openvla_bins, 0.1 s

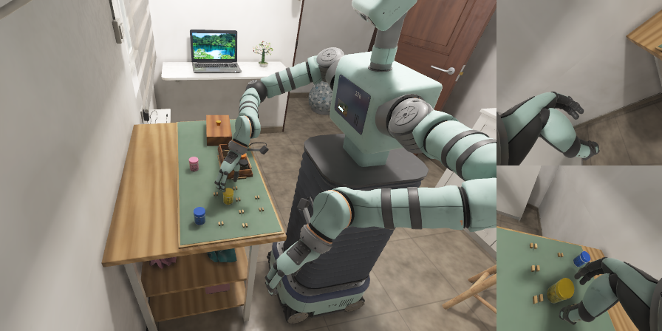R -66 62 928, -6 79 61, -65 43 -62, 50, tips 12 8 105, 21 71 106, 5 71 106. L 77 249 591, -6 79 61, 79 -33 51, 50, tips 12 -8 104, 20 -70 105, 5 -70 105. Base. Camera 695, 6 -80 -60

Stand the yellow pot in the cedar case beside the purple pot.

128 129 127 128 128 127 161 128 128 128 128 128 128 128 128 128 128 128 128 128 128 128 161 128 128 128 128 128 128 128 128 128 128 128 128
